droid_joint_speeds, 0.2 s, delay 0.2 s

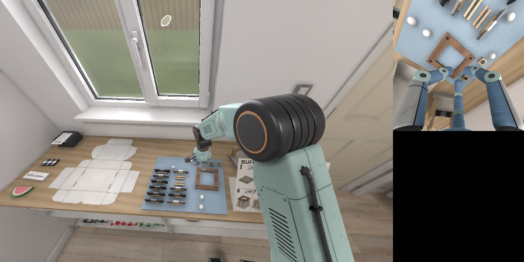R joints -24 33 99 -5 40 19, 460 210 155, 1 0 -100, 99 15 1, 24, tips 0 -20 146, 17 10 146, -17 10 146. Torso joints 284. Base. Camera 54 215 790, 73 5 -69, 6 -100 0

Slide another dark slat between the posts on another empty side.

[-0.40, 0.16, 0.12, -0.09, -0.24, 0.69, 0.83, 0.000, 0.000, 0.000, 0.000, 0.000, 0.000, 0.000, 0.000, 0.000, 0.000, 0.000, 0.000, 0.00]
